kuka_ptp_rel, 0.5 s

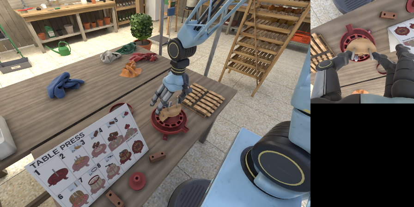R joints 15 11 2 134 2 35 -79, 487 -94 244, 1 2 -100, 43 90 2, 55, tips 0 -41 176, 30 101 174, 0 38 178, -30 101 174. Torso joints 554. Camera 219 372 744, 46 -55 -70, -76 -65 2

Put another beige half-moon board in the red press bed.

PTP_REL {A1 7.05, A2 10.13, A3 2.71, A4 0.47, A5 -1.86, A6 -9.79, A7 -23.41}
GRIP(40.7)
